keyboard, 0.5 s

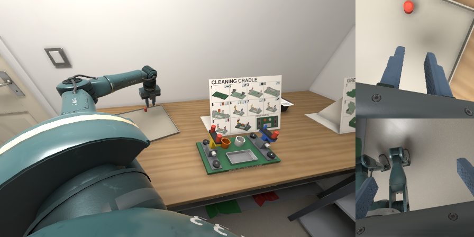R 435 147 -134, 0 100 0, 65 0 -76, 110. L -170 375 645, -14 96 24, 87 1 49, 29. Base. Head 49 37. Camera 468, 0 60 80, 100 0 0

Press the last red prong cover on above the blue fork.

L> a48 f34 w45 i2 q9 j2
